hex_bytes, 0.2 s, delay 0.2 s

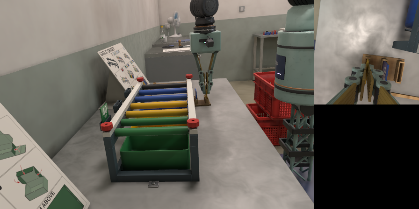R 188 302 1043, 0 100 1, -100 0 6, 3. Base. Camera 372, -3 32 95, 100 9 0

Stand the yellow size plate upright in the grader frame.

7FE80072A800800800FFF800800800
